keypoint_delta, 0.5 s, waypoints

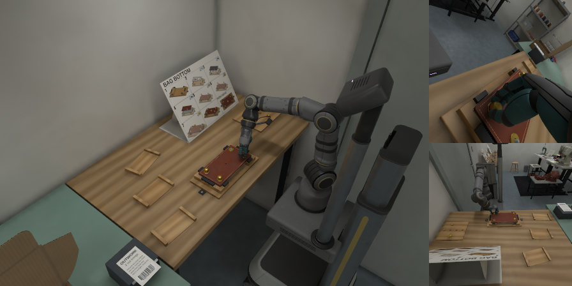R 137 950 1046, 1 100 1, -42 1 -91, 10, tips 12 28 104, 20 49 106, 5 51 105. Base. Camera 1006, 1 65 76, 100 -1 0

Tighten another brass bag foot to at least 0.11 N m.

R501499501506501467492501526t503513496i498492497m500494497
